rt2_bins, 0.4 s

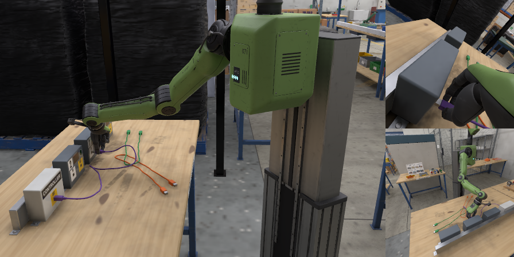R 409 -630 51, 5 -7 -100, -49 -87 3, 10, tips 15 34 124, 23 59 125, 6 59 125, -10 43 56. Base. Camera 623 785 645, -39 -85 -35, -91 42 -2

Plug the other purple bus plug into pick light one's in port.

0 134 124 127 130 125 129 255 128 128 128 128 128 128 128 128 128 128 128 128 128 128 128
